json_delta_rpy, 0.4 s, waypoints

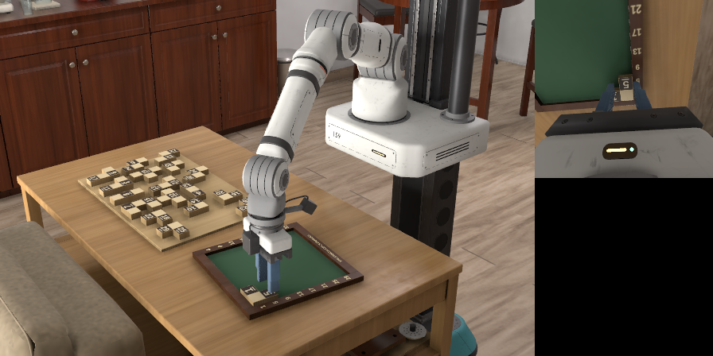R 680 324 49, 0 0 -100, 15 99 0, 33. Base. Camera 1389 1277 835, -54 -72 -43, -80 60 -2

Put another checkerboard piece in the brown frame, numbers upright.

{"arm": {"position": {"x": -38.5, "y": -149.6, "z": 14.0}, "rotation": {"roll": 0.0, "pitch": 0.2, "yaw": -25.9}, "grip": 0.33}, "base": {"forward": 0.2, "left": 0.0, "turn_left": 0.0}}
